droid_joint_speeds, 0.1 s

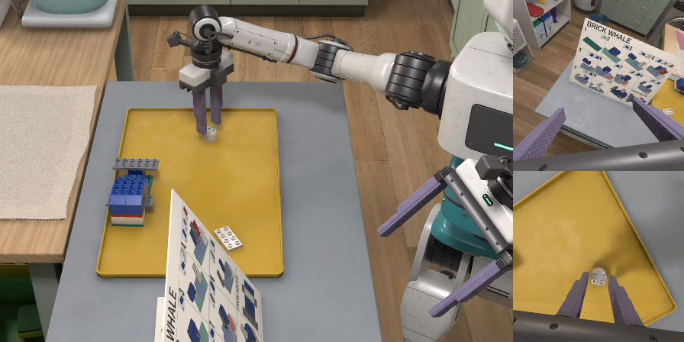R joints -54 47 88 89 -117 114 51, 60 -702 46, -1 0 -100, -98 17 1, 38. L joints 108 21 -75 86 96 -73 43, 541 -53 323, 38 -53 -76, -51 -81 30, 128. Torso joints 342. Base. Camera 1401 172 1185, -68 -38 -62, -49 87 1

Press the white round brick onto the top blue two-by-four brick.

[0.01, -0.01, -0.04, 0.01, 0.00, -0.02, 0.01, 0.70, 0.00, 0.00, 0.00, 0.00, 0.00, 0.00, 0.00, 0.00, 0.000, 0.000, 0.000, 0.00]
